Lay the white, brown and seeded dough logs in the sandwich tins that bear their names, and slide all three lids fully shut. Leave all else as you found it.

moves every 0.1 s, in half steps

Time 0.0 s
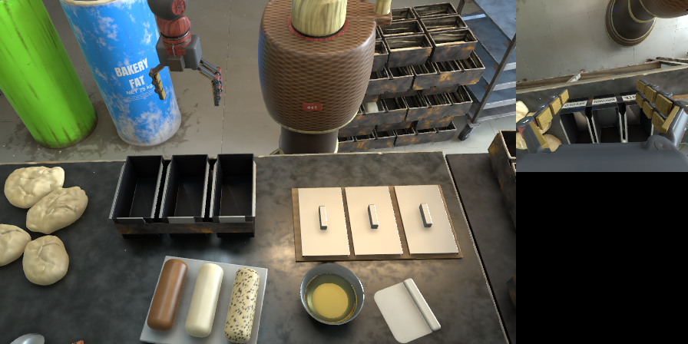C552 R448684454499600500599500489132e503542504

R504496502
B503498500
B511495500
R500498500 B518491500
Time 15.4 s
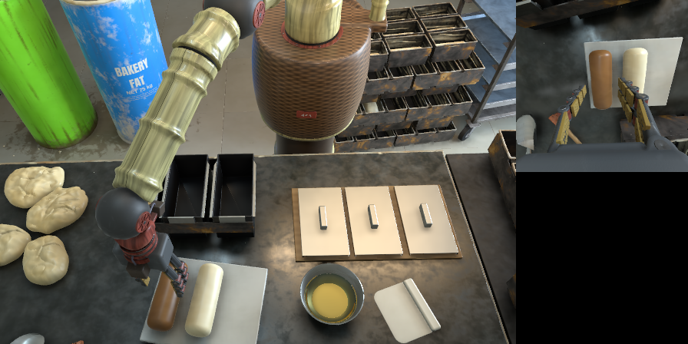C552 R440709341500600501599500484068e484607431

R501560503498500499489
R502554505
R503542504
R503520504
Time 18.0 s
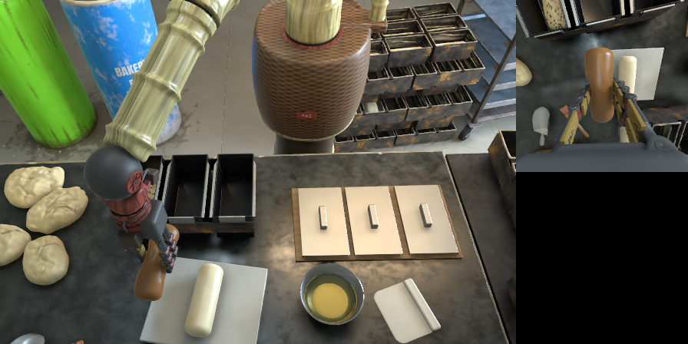C552 R440689347499600499599500485042e487589438

R512440591501494498500
R514462604503492499509
R515484611503492499500
R513492610502492501500
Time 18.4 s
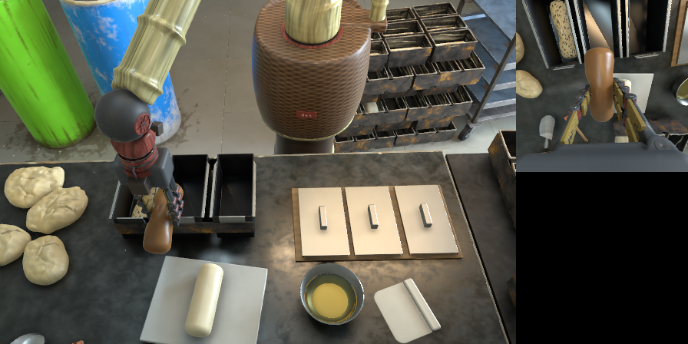C552 R443681371500600499600500491043e490569453

R515498611502492501500
R516496609503492499500
R514496608503494499500
R513496601501494498500
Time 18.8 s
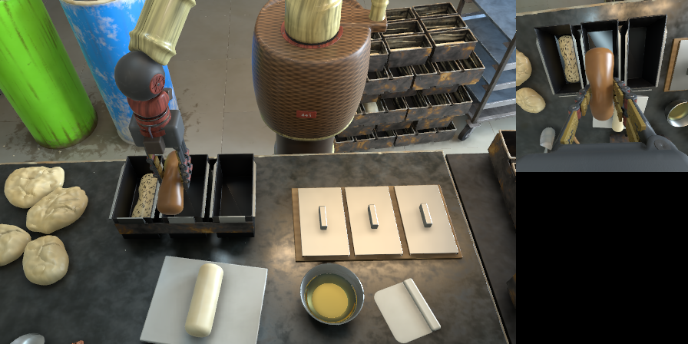C552 R445682394500600499600500496043e493557467

R513498581
R509496556502496501500
R503496529
hold
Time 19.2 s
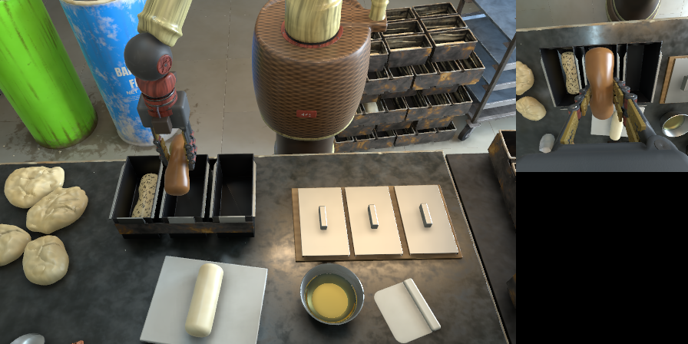C552 R446682405500600499600500499043e495552475

hold
hold
hold
hold
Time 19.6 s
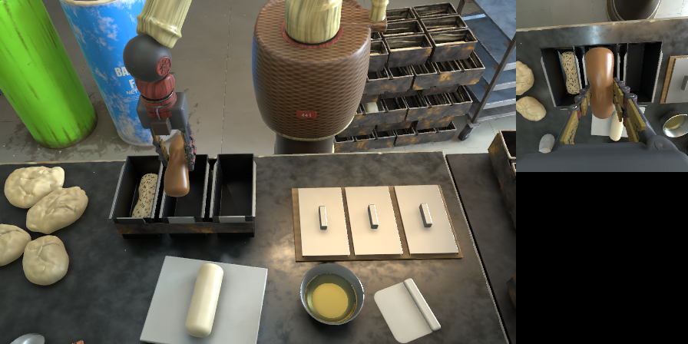C552 R446682404500600499600500499043e495552475

R505514503
R504540502
R504562502501500498500
R502568501
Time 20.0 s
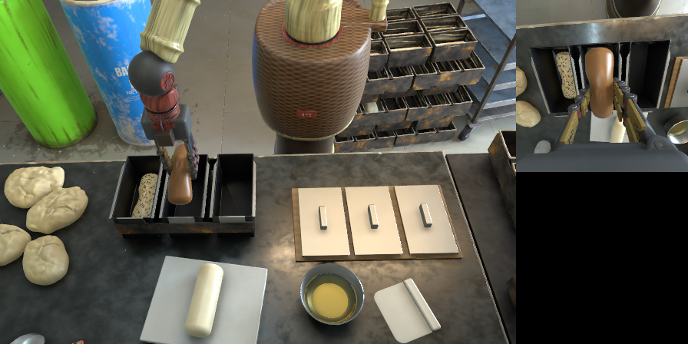C552 R446691404500600500600500499043e493556471

R503572504
R503570504
R504566505
R504560502
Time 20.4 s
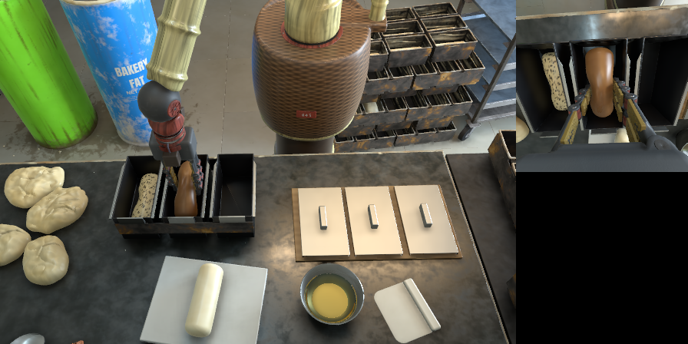C552 R446709404501600500600499498043e488564465

R504548502499498502500
R504538502
R503530504
R501526503500500500504
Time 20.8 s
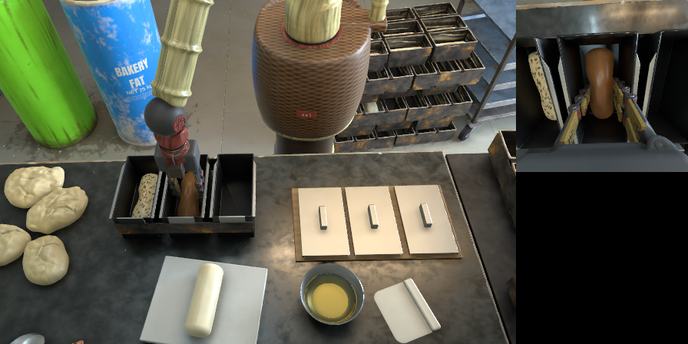C552 R446718404500600500600500499043e486570461

R501516503
R502504501
Re496498491
hold
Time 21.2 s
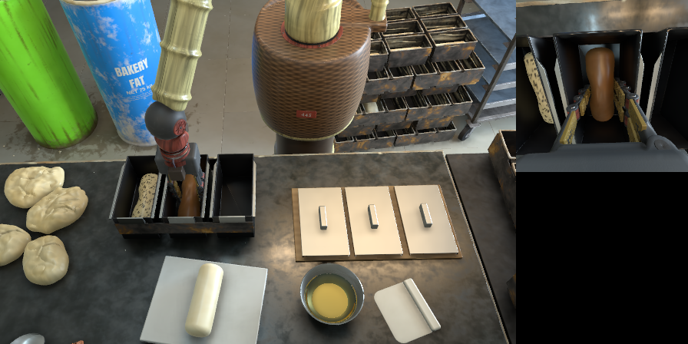C552 R446720404500600500600500499047e485571460

hold
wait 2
R503472504
R503444504
R502416501
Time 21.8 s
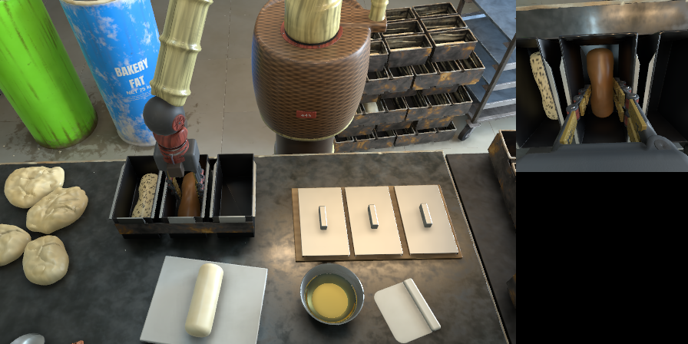C552 R446715404500600500600500499047e486568462

R504404502
R503396495
R506400485500502500521
R510420454500504500500
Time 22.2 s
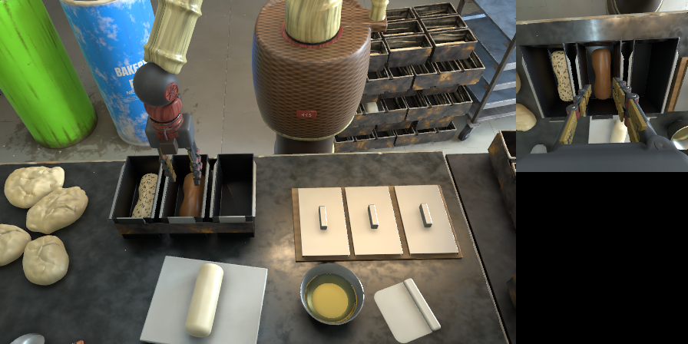C552 R447694403500600500600500499047e492557469

R516450425500506500500
R519478406500508500500
R521496401500508500500
R524502400500508500500
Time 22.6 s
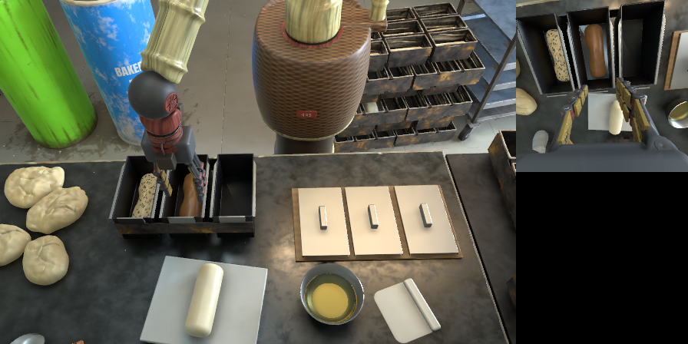C552 R450688387500600500600500494061e494561461

R523504402500508500500
R522508404497508501500
R522514404497508501500
R522522404497506501500
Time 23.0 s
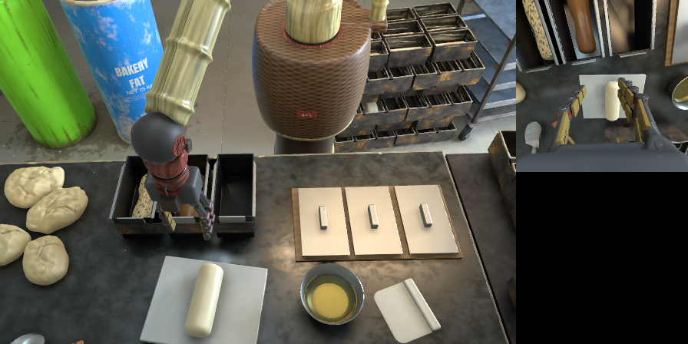C552 R455690362500600501599500487068e495573447

R521530405497506501500
R520538413
R518544426
R514540446
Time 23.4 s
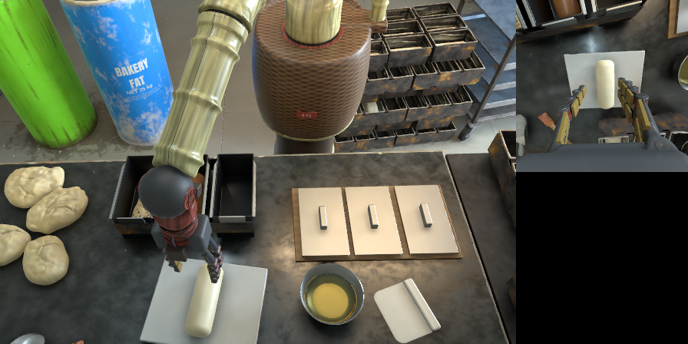C552 R460699343500600501599500484068e495590434

R508530466
R505514487
hold
hold
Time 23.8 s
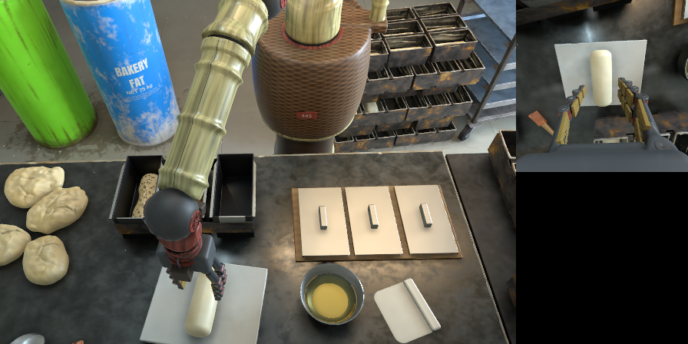C552 R461704338500600500599500485068e496596431

R501496503
R502502501
R502520501
R501542503
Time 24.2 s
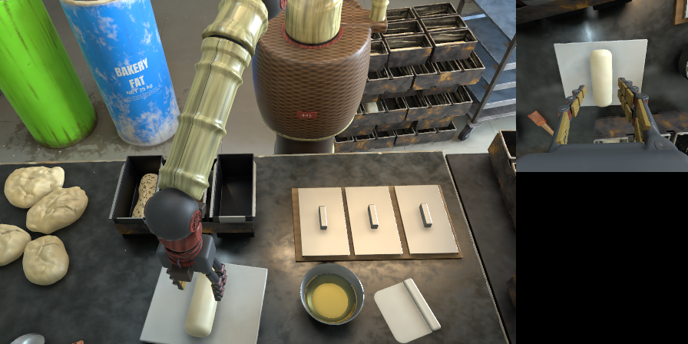C552 R461704338500600500599500485068e495598430

R501558503
R501562503500500500489
R503556504
R503542504
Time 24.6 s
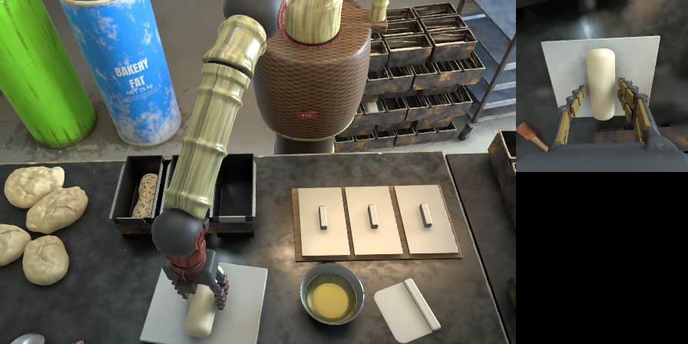C552 R460719338500600500599500485068e494606428

R501518503
R503502504
hold
R503498504500500500484
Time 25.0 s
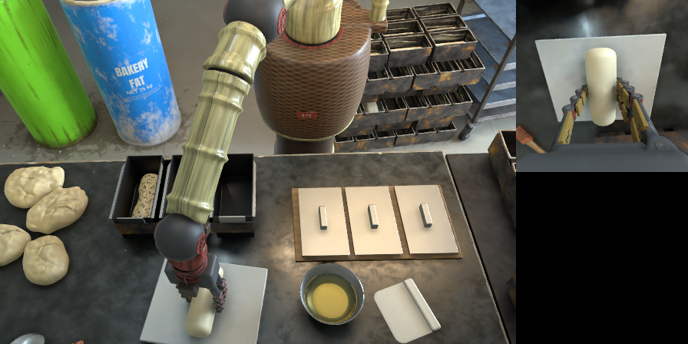C552 R460722338500600500599500485057e494608428

hold
hold
hold
hold
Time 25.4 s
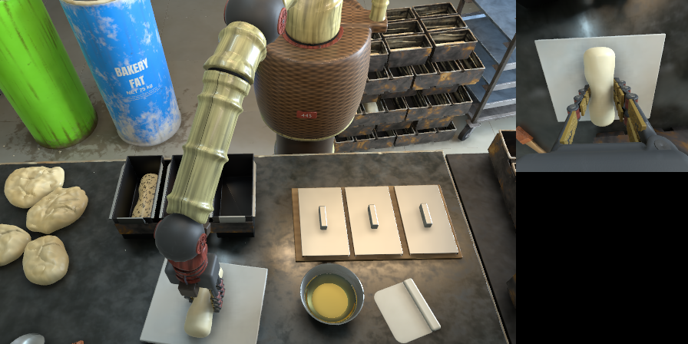C552 R461722338500600500599500485045e494608428

R501498503500500500495
hold
hold
R500474504
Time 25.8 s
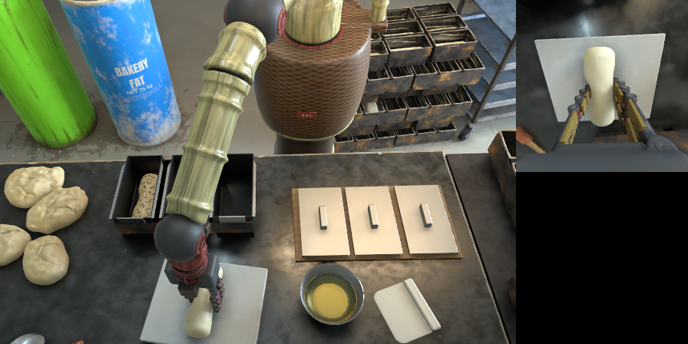C552 R461722337500600500599500485043e494608427

R500448504
R501418503500500500496
R503394504500500500509
R504386509
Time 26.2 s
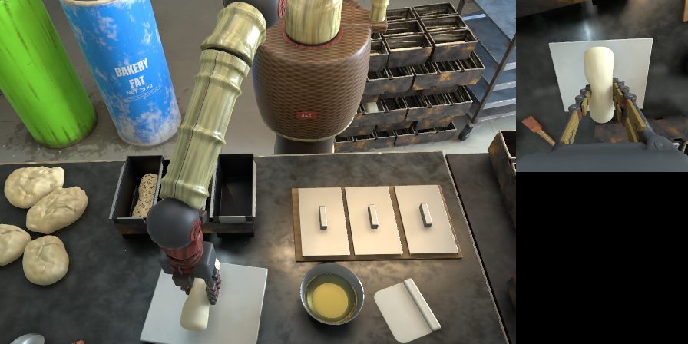C552 R460707338500600500599500485041e495598430

R506392519
R510402537500498500500
R515412555
R522432576500496500500
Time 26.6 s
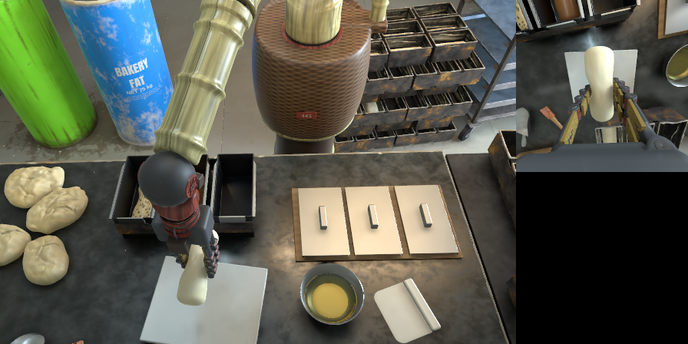C552 R462687345500600499599500486043e498581439

R523454591500492500500
R526476599502492501500
R525488600503494499500
R525496600503494499500
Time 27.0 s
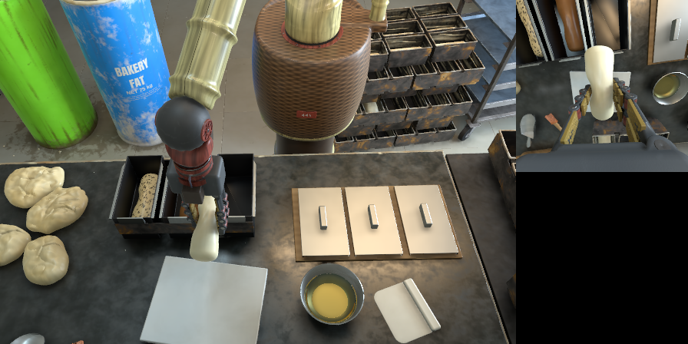C552 R466682363499600499600500490043e502564453

R525496600503494499500
R524496602503494499500
R525496600500494500500
R524496598500494500500
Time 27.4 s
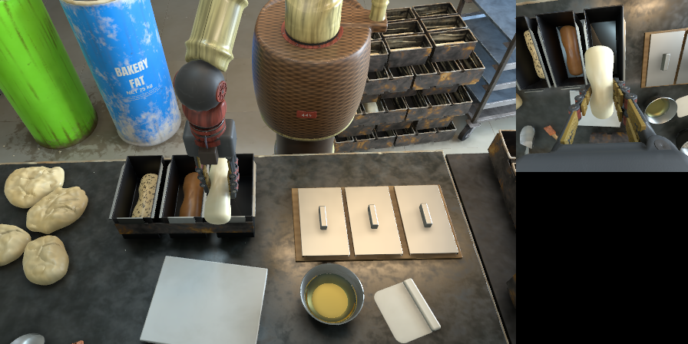C552 R472682387500600499600500495042e506552468

R523496591503494499500
R517496572503496499500
R513496549503496499500
R508496524
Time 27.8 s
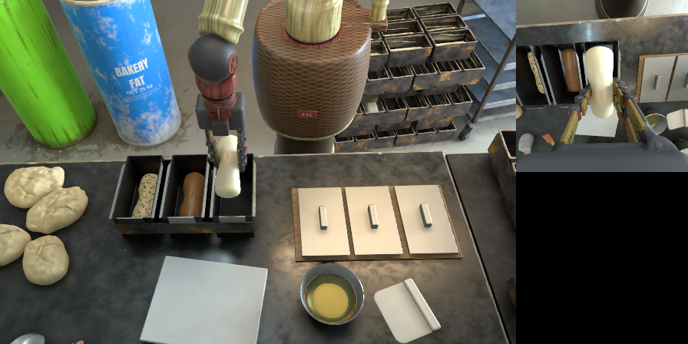C552 R475682402500600499600500499042e509547477

R503496508
hold
hold
hold
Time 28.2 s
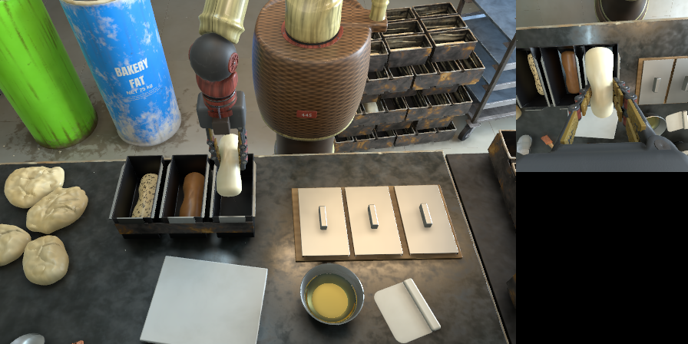C552 R475682404500600500600500500042e509547478

hold
R503516504
R503540504
R503560504
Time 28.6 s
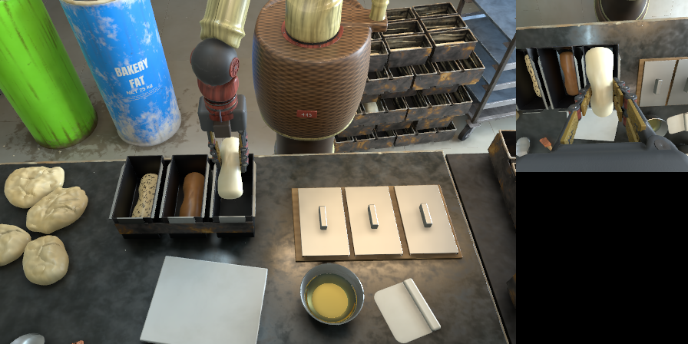C552 R476687404500600500600500499042e508548475

R502568501
R502572501
R503572504
R501566503
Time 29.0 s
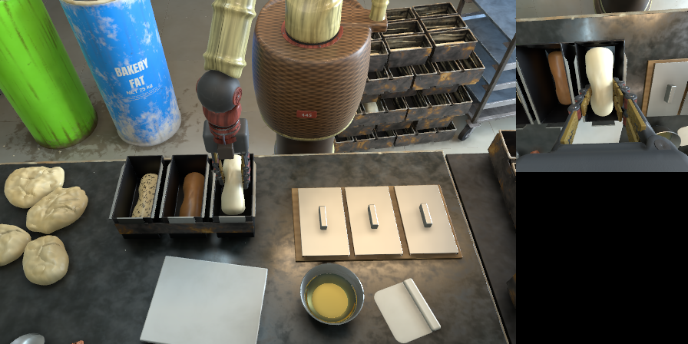C552 R476704404500600501600500499042e504556467

R501560503
R501550503
R503538504
R501530503
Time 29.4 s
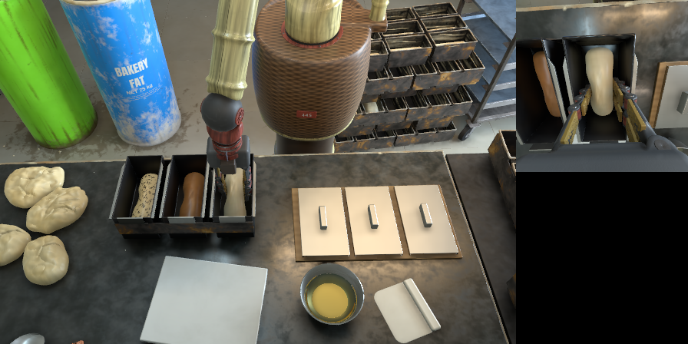C552 R476715404500600500600500499042e502563461

R501528503499500502505
R501516503
R502502501
hold
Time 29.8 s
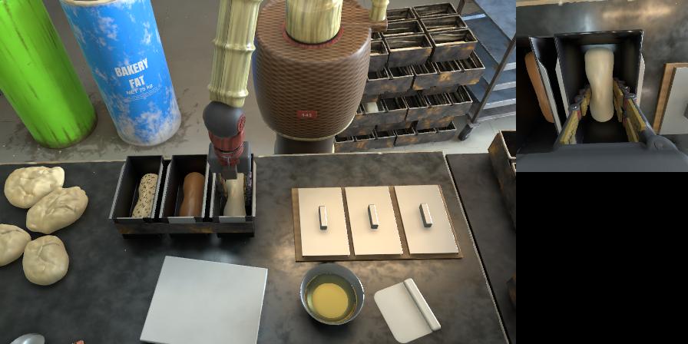C552 R476720404500600500600500500042e501566459

hold
hold
hold
hold
R501472503
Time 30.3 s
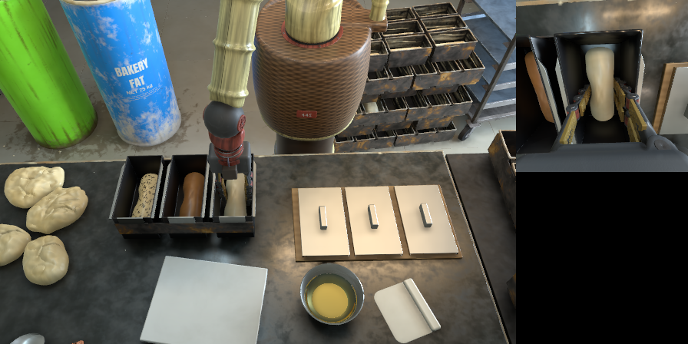C552 R476720404500600500600500499047e501566459

R501442503
R502414501
R504400502
R511394501
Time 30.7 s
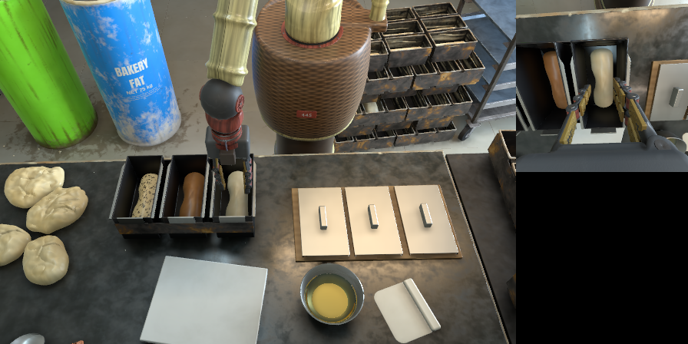C552 R476704404500600500600500499047e505556467

R521398498500500500492
R552424495
R583454491
R603480488
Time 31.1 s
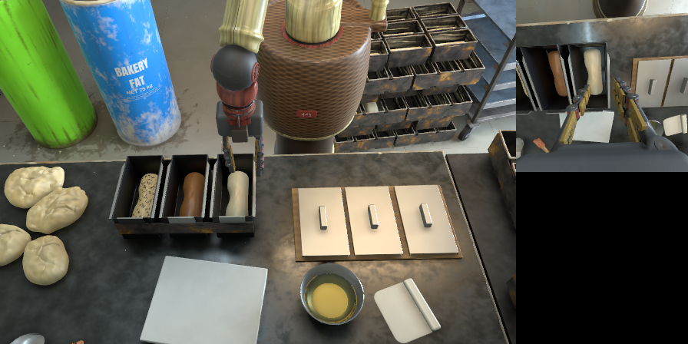C552 R486688403499600499600501499047e513548476

R608494486
R608500486
R606500487
R605500488
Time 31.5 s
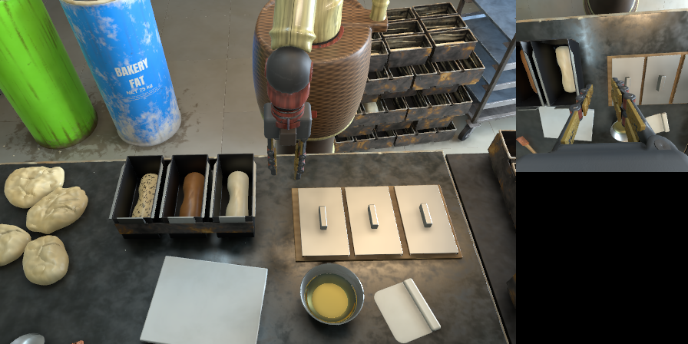C552 R507688400499600500600501499039e523547475

R607500489
R607500488
R606502487
R606502487
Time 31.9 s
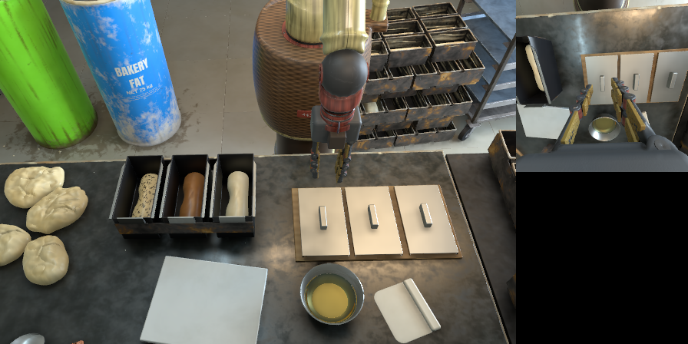C552 R533688397499600500600501499039e532547473

R606502487
R606504487
R603506488
R603512488499498497500
